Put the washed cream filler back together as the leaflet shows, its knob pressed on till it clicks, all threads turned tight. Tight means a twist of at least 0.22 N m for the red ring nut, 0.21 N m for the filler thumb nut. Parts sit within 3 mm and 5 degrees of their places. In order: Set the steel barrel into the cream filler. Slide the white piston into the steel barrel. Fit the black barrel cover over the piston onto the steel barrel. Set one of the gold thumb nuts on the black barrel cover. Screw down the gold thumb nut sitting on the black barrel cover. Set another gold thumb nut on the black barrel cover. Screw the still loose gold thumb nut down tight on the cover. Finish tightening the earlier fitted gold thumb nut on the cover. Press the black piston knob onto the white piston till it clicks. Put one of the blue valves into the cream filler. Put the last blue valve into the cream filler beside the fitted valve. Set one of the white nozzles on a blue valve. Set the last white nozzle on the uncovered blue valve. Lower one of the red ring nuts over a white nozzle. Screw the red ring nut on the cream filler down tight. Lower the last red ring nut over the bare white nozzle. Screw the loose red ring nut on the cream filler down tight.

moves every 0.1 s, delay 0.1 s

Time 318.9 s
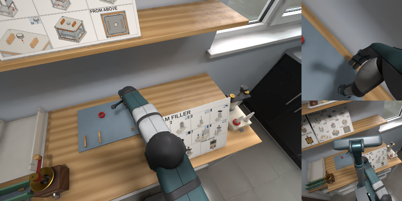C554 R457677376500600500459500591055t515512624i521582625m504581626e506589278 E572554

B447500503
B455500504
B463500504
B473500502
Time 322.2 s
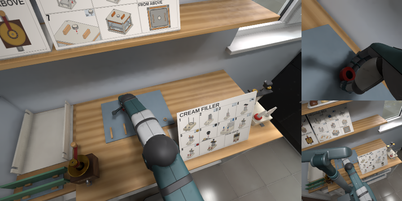C554 R455691376500600500458500591034t515522624i521570625m504571625e504598280 E572554

Rt501511498m500496499
Ri499491498
Rt501511498
hold
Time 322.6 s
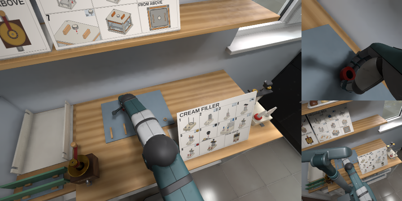C554 R455691376500600500458500591032t515523624i521570625m504570625e504599280 E572554

Rt501512497
hold
R500494500t502513497
R500484500i499491498
R501472498m501496499
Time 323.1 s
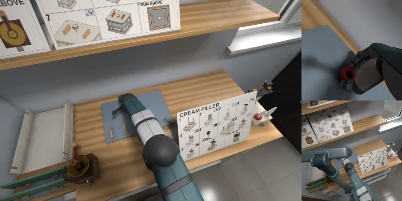C554 R455688376500600500458500591032t515523624i521570625m504570625e504597279 E572554

R504463494t501514497i500490498
R506456491
R508453489t501515497
R510450488m500495499
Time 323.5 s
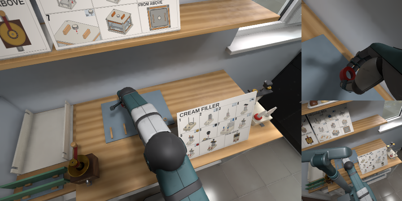C554 R456673374500600500458500591032t515523624i522569625m505570625e505586277 E572554

R511449487
R511449487500501500500
R511449487
R510449487
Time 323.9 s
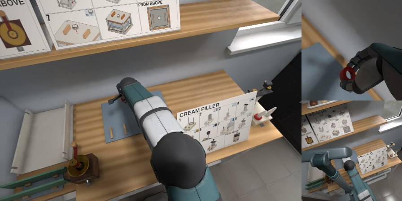C554 R461653369500600501459499591032t515523624i522569625m504570625e509569270 E572554

R510450487
R509457489499501500500
R507467492
R505480495
